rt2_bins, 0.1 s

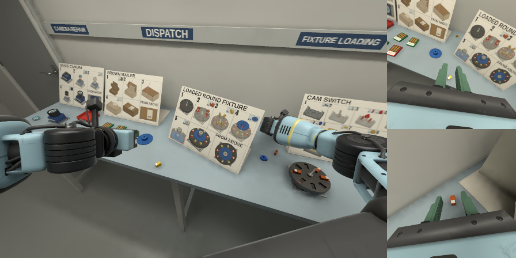R 638 -601 56, 47 -69 -55, -82 -57 1, 44. L 502 106 265, 79 -25 -56, -30 -95 0, 20. Base. Head -12 40. Camera 122 -18 573, 75 -16 -64, -21 -98 0

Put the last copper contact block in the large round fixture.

0 131 124 126 128 128 126 192 128 128 128 128 128 128 209 128 128 128 128 128
